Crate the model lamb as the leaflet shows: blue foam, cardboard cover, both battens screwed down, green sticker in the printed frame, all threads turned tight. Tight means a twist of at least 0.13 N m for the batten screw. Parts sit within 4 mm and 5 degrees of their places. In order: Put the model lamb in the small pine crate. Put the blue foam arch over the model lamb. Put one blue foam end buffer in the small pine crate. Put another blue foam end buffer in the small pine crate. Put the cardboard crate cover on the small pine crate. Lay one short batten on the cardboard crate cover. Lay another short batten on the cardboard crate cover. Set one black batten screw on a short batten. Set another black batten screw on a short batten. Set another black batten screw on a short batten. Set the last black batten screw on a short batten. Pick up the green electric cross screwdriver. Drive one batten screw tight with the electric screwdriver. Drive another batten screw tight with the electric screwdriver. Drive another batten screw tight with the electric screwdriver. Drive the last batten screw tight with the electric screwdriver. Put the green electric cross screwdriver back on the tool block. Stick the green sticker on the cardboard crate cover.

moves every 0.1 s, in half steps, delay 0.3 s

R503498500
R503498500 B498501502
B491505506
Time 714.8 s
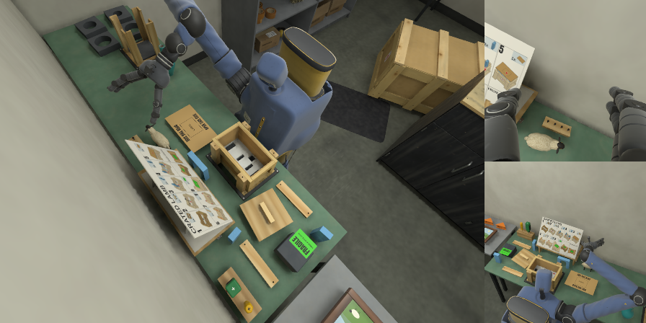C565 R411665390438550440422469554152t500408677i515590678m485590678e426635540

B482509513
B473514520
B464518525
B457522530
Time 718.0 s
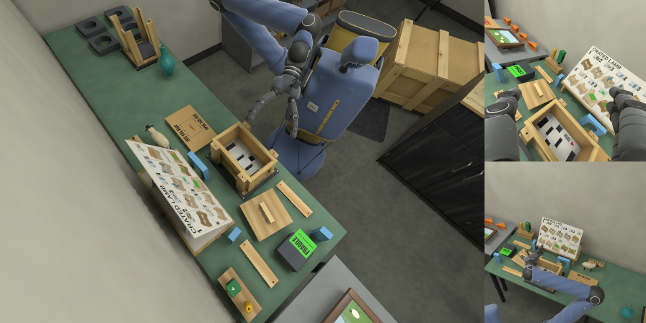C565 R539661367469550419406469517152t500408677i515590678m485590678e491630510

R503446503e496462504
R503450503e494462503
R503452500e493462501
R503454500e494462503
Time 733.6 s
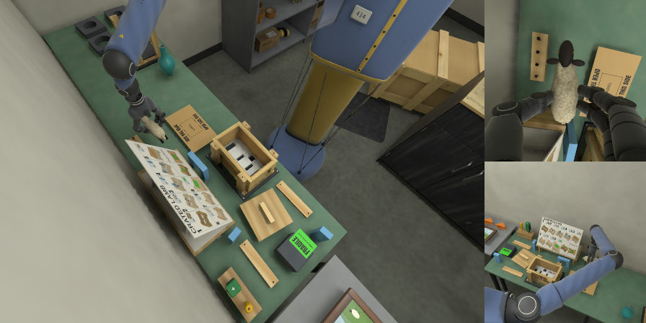C565 R411714397503600503568496573037t500470676i515530678m485530678e452587489

R602424476493502510500
R616446476490504513500
R624464471487504516500
R630482468486504514500e500496506
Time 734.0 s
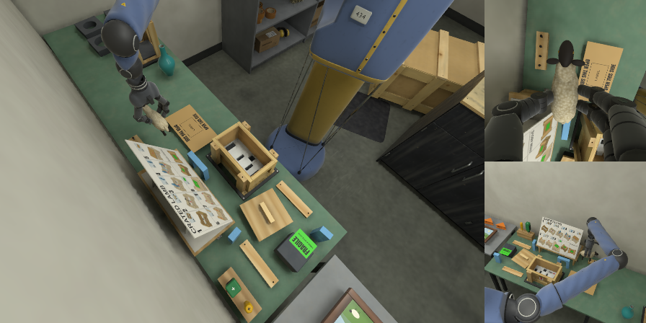C565 R423689394499600500569500572037t500470676i515530678m485530678e453578496

R633492468486504511500e500496492
R633496471490504504500e500498477
R633500471e501494456
R631498466501502493500e508464432
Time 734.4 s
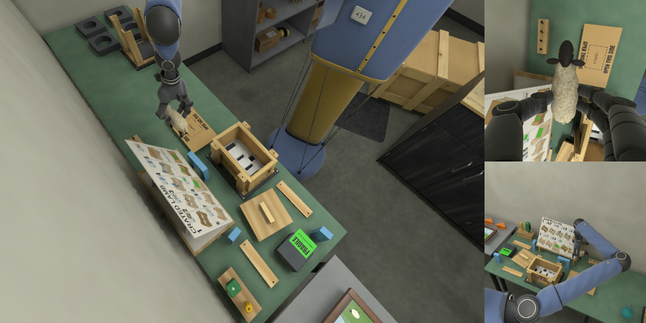C565 R448681388487599492571515569037t500470676i515530678m485530678e453576501

R631496466506504489500e513460415
R631494466510504487500e519460404
R631498466511504486500e526456397
R630496465511504489500e527460398
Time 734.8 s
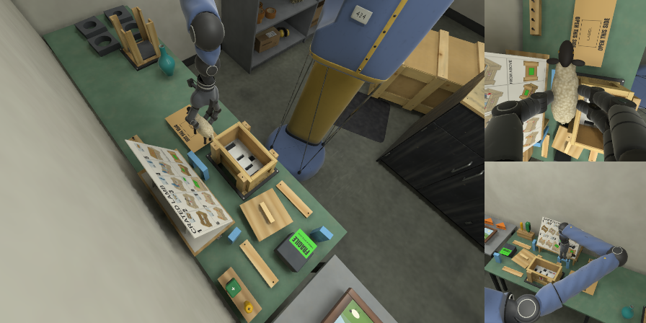C565 R476682382486598488572519567037t500470676i515530678m485530678e454572490

R624500468508504491500e527480404
R604518474e523502416
R579536482501502499500
R545542491
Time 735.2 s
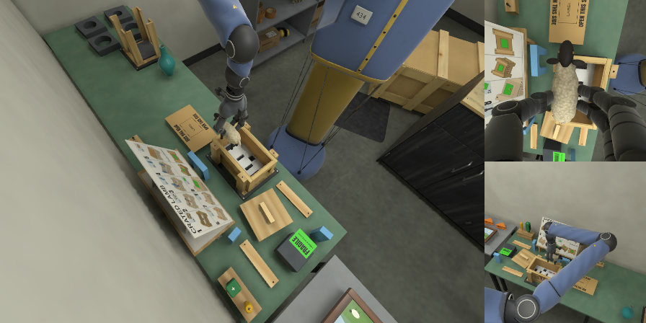C565 R503682375493600495575508565037t500470676i515530678m485530678e460562468

R518538496
R506522500
hold
hold
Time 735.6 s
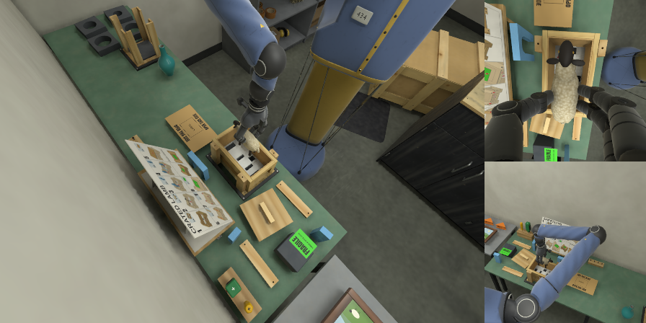C565 R520688371494600497577506564037t500470676i515530678m485530678e464564453

R504494501
R503496500
R497504500500502497500
R493514499501504493500
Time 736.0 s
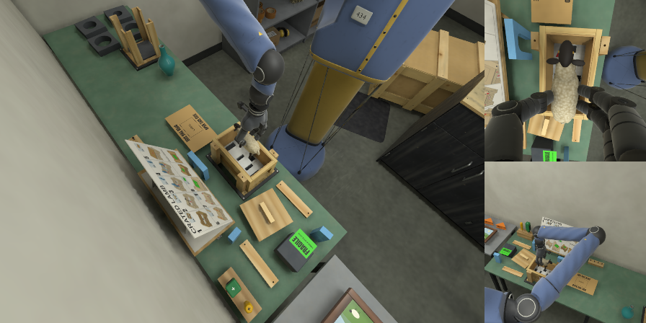C565 R521692370495600497577506564037t500470676i515530678m485530678e464566452

R494528500
R501540501e497526494
R504560501e498534487
R504576501e498548484
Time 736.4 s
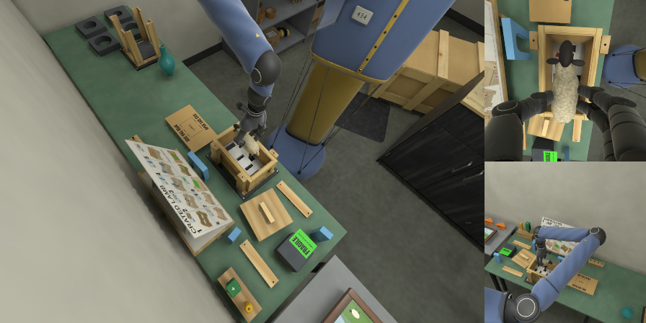C565 R520694370497600498578504563037t500470676i515530678m485530678e463568453

R504584501e497554486
R503580503e500552483
R503562503
R504542501
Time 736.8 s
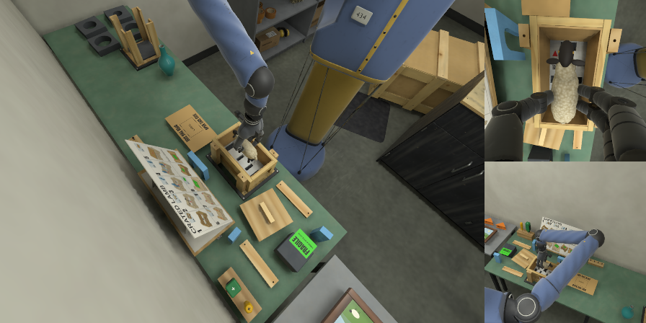C565 R520707370498600498578503563037t500470676i515530678m485530678e463575450

R504518501
R503502503
R503494500
hold
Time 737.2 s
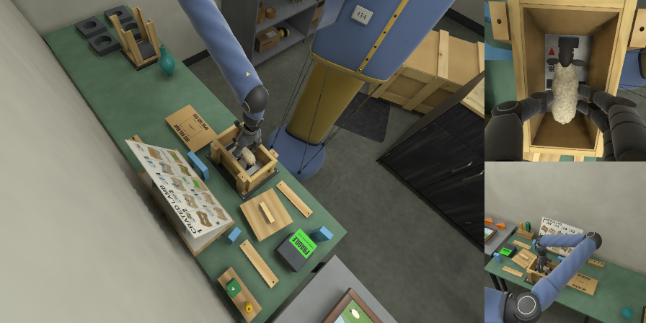C565 R520722370498600498578503563037t500470676i515530678m485530678e463584446

hold
hold
R501500501
R501504501
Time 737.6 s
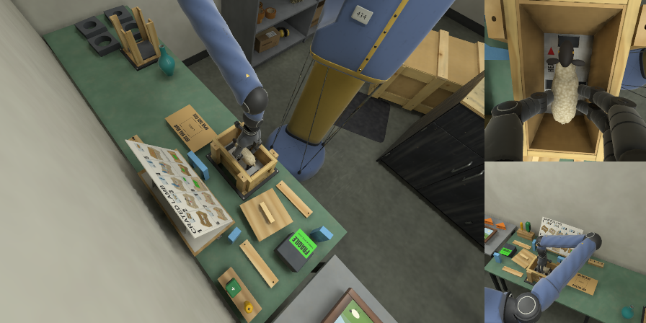C565 R520723370498600498578503563037t500470676i515530678m485530678e463585446

R501506501
R504508501
R504512501
R504514501
R504510501
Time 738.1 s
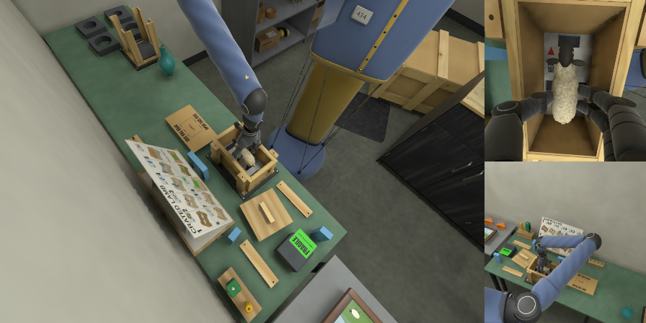C565 R519724370498600498578503563037t500470676i515530678m485530678e463586446

R503506503
hold
hold
hold
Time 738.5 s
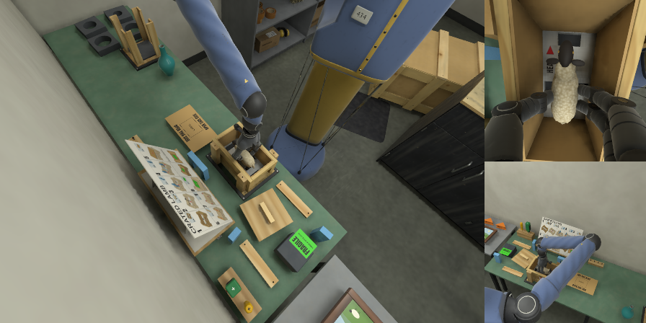C565 R519727370499600498578502563037t500470676i515530678m485530678e463588446

R506500503t500510497i500492498m500491498
Rt500501500i500500501m500500501
Rt500499500i500502500m500502500
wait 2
R504478504i500499500m500499500
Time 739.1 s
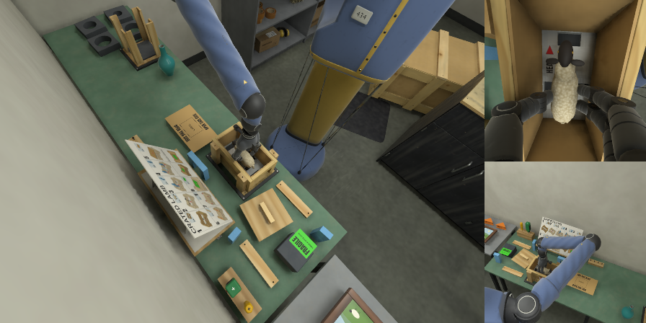C565 R519728370499600498578502563038t500469676i515530678m485530678e463588446

R504452504t500504499i500496499m500496499e499472510
R504422501t500507499i500494499m500494499e497454517
R501406499t500507498i500494498m500494498e499448518
R489396497t500498501i500502501m500502501e497444525
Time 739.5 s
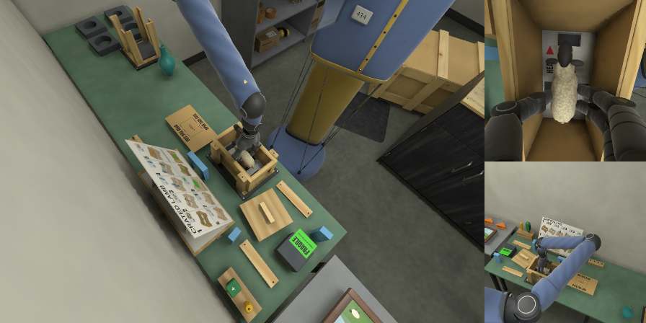C565 R519727370499600498578502563040t500468676i515530678m485530678e463587446

R470402490497498503500t500496501i500504501m500504501e495446537
R433444482489498511500
R399490474480498517500
R381520470480498517500
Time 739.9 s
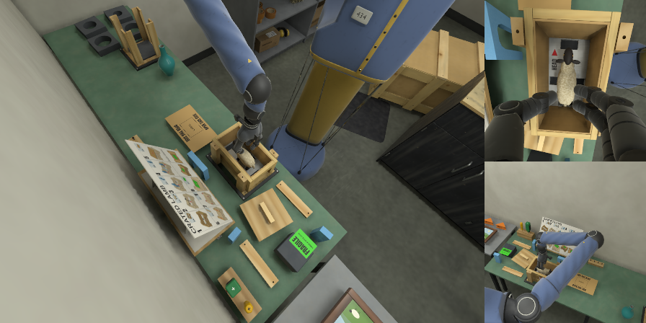C565 R518708370498600497578503563028t500474675i515525677m485525677e462576451

R375530470487496516500e485522538
R377530466501496504500e494518509
R382530466514498494500e501518484
R406542473511498494500e504528473
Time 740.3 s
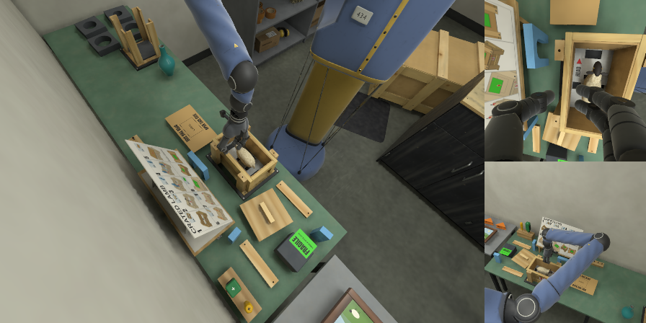C565 R499703364489598486576517563036t500470676i515529678m485529678e459574461

R433554482e503534477
R463552492e500538486
R487542499499500504500e497544494
R500522503
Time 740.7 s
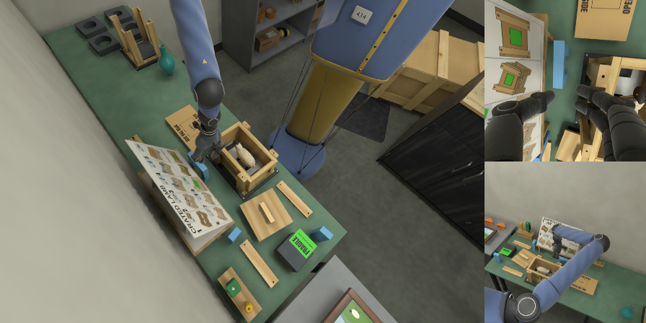C565 R477710358491599491575513565036t500470676i515529678m485529678e459578459

hold
hold
hold
hold
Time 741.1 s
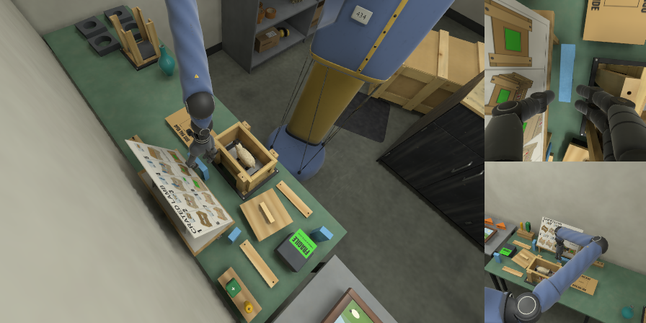C565 R469721356490599491574513566036t500470676i515529678m485529678e459584458

R501510499
R500522500500502500500
R501530501
R501528501
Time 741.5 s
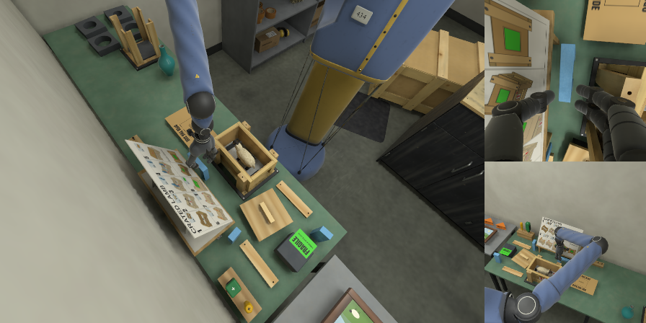C565 R470721356490599491574514566036t500470676i515529678m485529678e459584458

R503524500
R503518500
R503510500
R503506503
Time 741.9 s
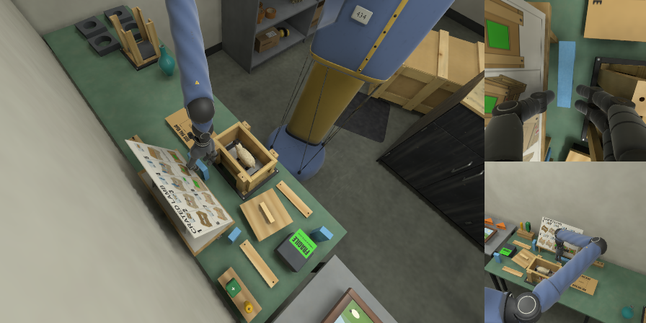C565 R469727356490599491575513565036t500470676i515529678m485529678e459588456

R504506504
R507506504
hold
R504498501
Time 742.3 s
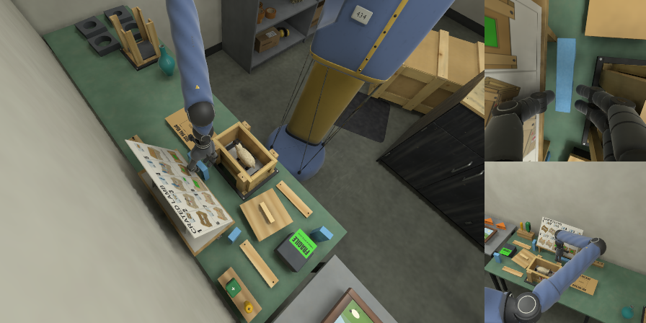C565 R469731356490599491575514565036t500470676i515529678m485529678e459590456

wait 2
Rt500504500i500495500m500495500
hold
Rt500504500i500495500m500495500
Rt500504500i500495500m500495500
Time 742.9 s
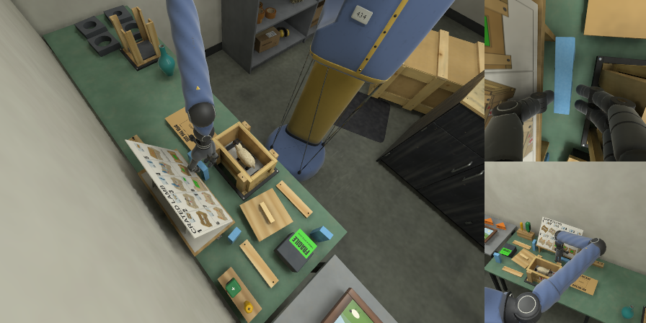C565 R470732356490599491575514565036t500470676i515529678m485529678e459591456

Rt500504500i500495500m500495500
Rt500499500i500495500m500495500
Rt500502499i500498499m500498499
Rt500506498i500497498m500497498
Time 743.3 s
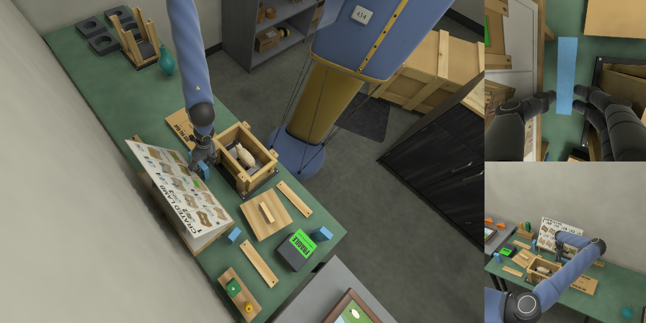C565 R470732356490599491575514565027t500474676i515523678m485524678e459591456

Rt500510497i500497498m500497498
Rt500508498i500496499
Ri500495499m500495499
Ri500494498m500494498
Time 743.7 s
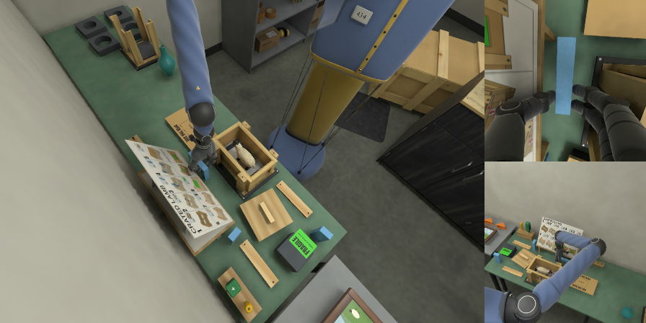C565 R470732356490599491575514565024t500474676i515521678m485521678e459591456

R503488503
R501474501t500506498i500494498
R503464500
R503462500
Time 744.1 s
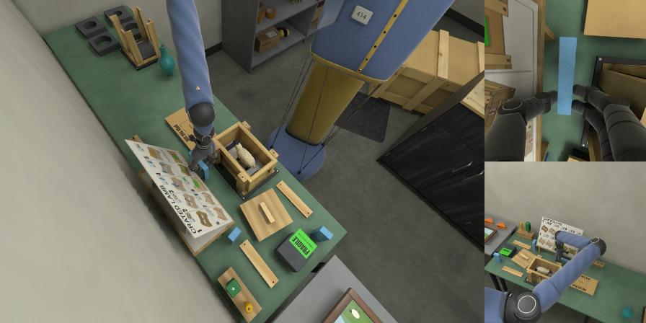C565 R470732356490599491575514565021t500477676i515521678m485521678e459591456

R503470500
R503484500
hold
hold
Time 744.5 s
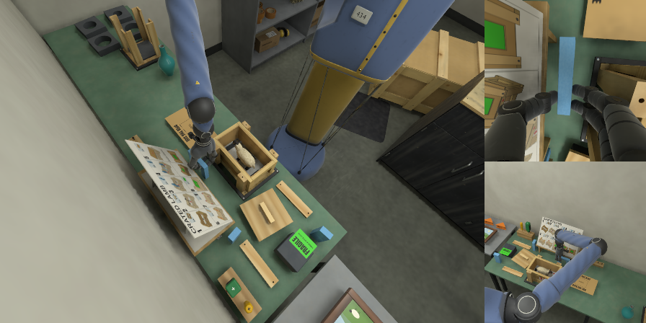C565 R470726356490599491575514565019t500478675i515520677m485520677e459588457

R503474500e500488503
R504448501e499474510
R504418501e499462516
R504400501e500454517
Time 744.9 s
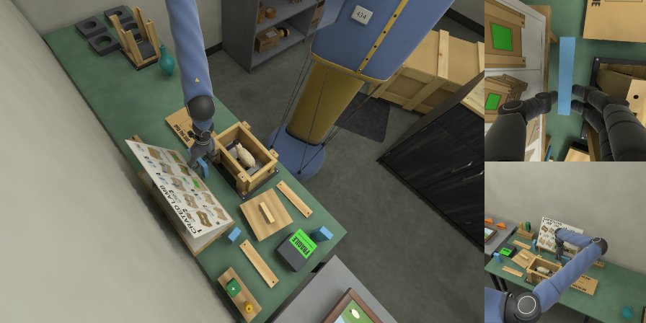C565 R470725356490599491575514565019t500478675i515520677m485520677e459587458

R506386500500496500500e502448518
R510380501501492501500e502448521
R526380505503484500500e504444518
R538384510504474499500e507444515
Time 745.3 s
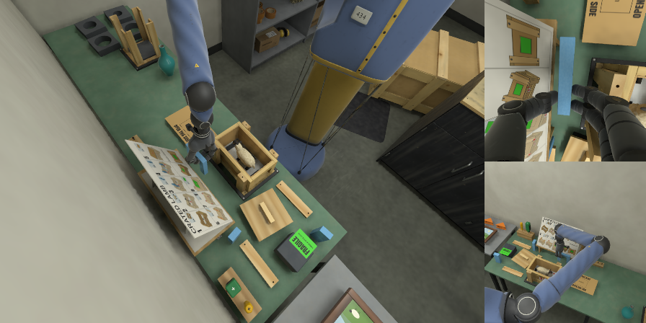C565 R470710356490599490574514565019t500478675i515519677m485520677e458579461

R554398514506462500500e507450515
R568418519504452501500e506460517
R574446522504446501500e504470513
R574468522504446501500e503480508
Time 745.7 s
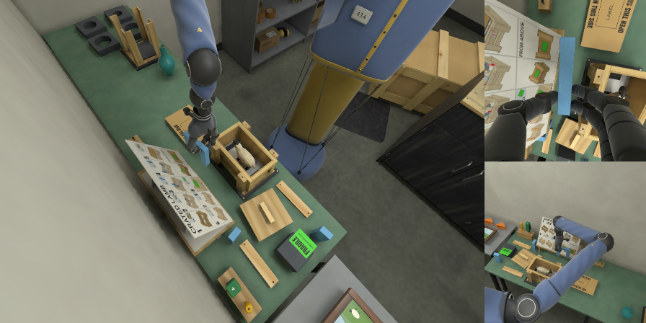C565 R474685357490599490566514574019t500478675i515519677m485520677e459566467

R575486521501446501500e501490507
R575496521500446503500
R575504523503444500500
R577506522507444499500
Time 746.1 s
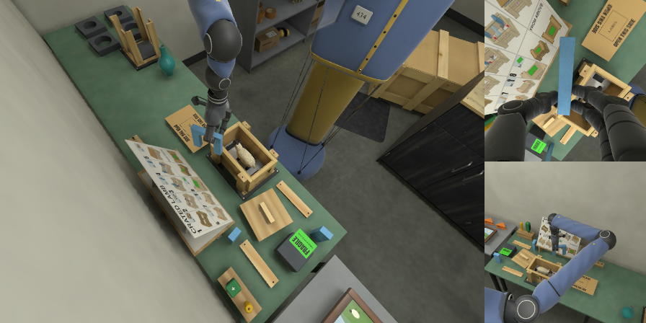C565 R488673362493599489534513593018t500478675i515519677m485520677e460559470

R575508521508446497500
R574510519510446496500e505496477
R574510519508446494500e507496476
R574512522508446494500e505498477
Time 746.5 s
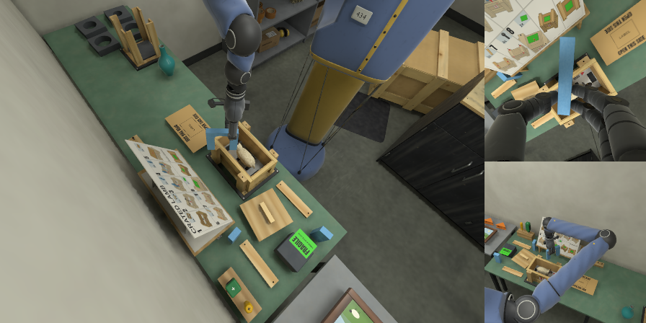C565 R504674367496599488494512599018t500478675i515519677m485520677e461558469

R567528521506450494500e505514472
R557544516503458497500e501524473
R535548510501474499500e498528479
R520542505e496526487
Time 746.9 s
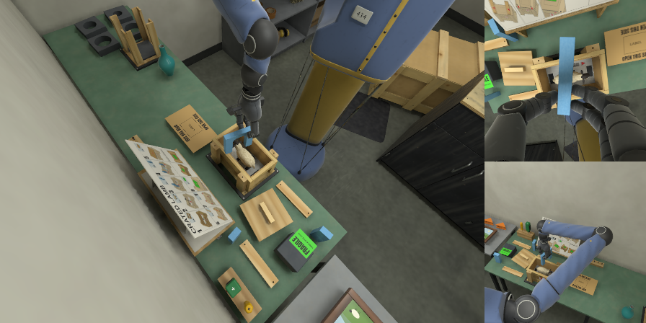C565 R519677371502600494456507589018t500478675i515519677m485520677e463556463

R509522503500498497500
R503506503
hold
hold
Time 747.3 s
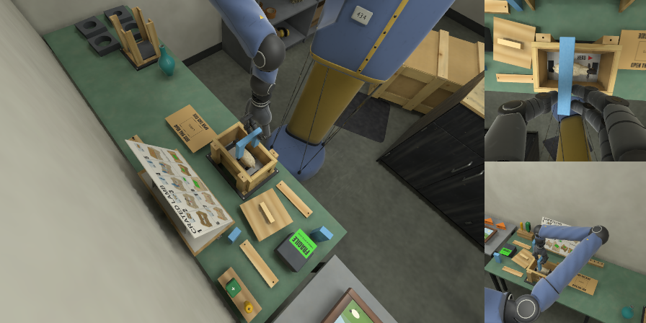C565 R527687373505600496438506578018t500478675i515519677m485520677e464560457

R506502503494500503500
R507512504490500504500
R507528504492500503500
R504542501
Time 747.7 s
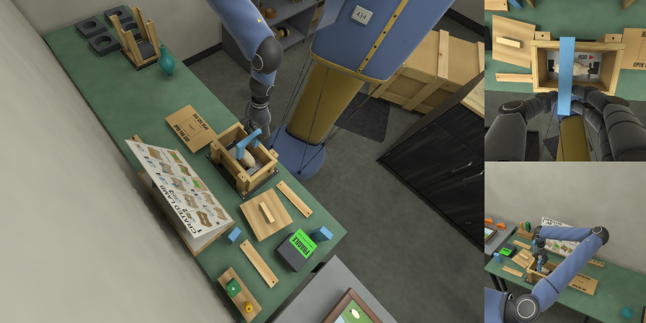C565 R527688374506600496438507578018t500478675i515519677m485520677e463561457

R506562497503500503500e503532469
R510580493507500507500e515538436
R514584486510500510500e522540421
R515580487511500511500e526538419
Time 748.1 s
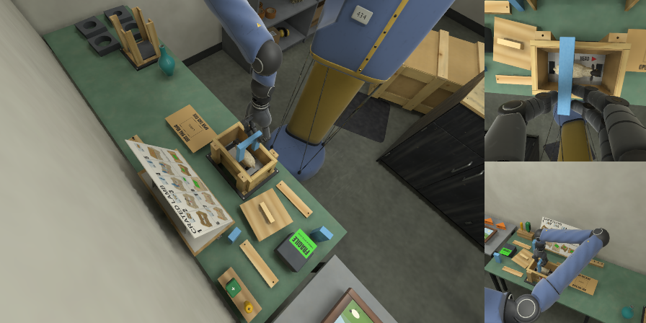C565 R528694374504600491438509578018t500478675i515519677m485520677e462565458

R513564490510500510500
R508544494507500507500
R504520499
hold
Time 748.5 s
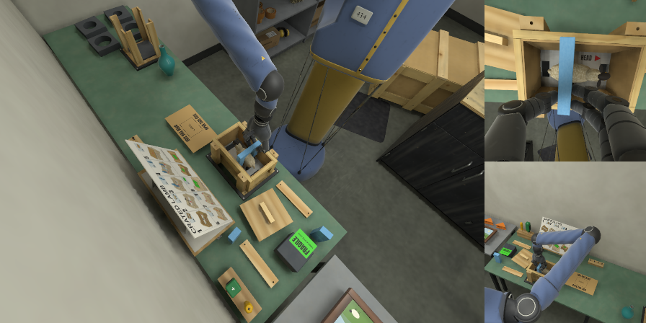C565 R530712372498600499438500578018t500478675i515519677m485520677e467573441

hold
R504496501
hold
hold
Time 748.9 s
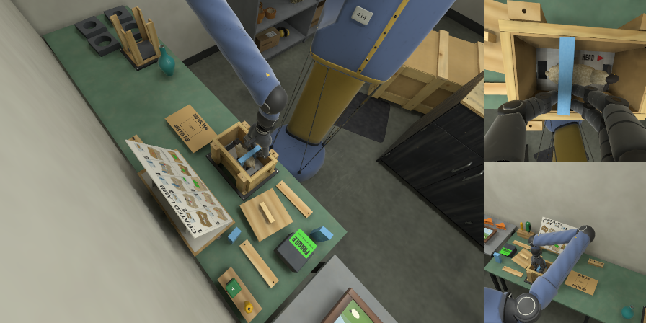C565 R530718371495600502438496578018t500478675i515519677m485520677e469576435

R501502501
R501506504
R501506504499500499500
R501504501
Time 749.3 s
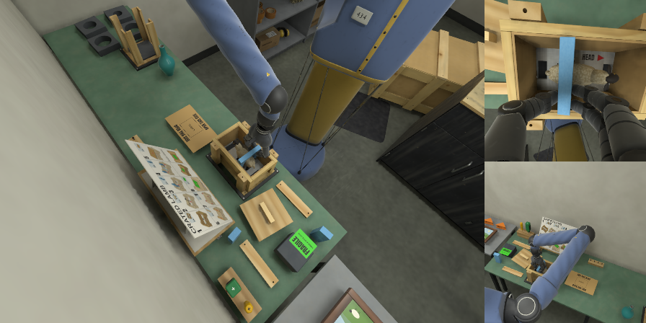C565 R530718371495600502438496578018t500478675i515519677m485520677e470576435

R503502500497500497500
R504502501497500497500
R497504509491500494500
R492504517489500492500
